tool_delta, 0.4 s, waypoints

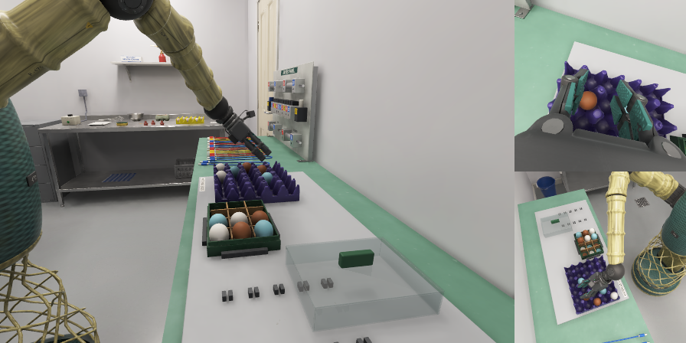R 19 226 971, 70 71 8, 12 -1 -99, 51. Base. Camera 355, 0 30 95, 100 0 0

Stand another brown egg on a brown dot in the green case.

R497487511504500498500 B500500500
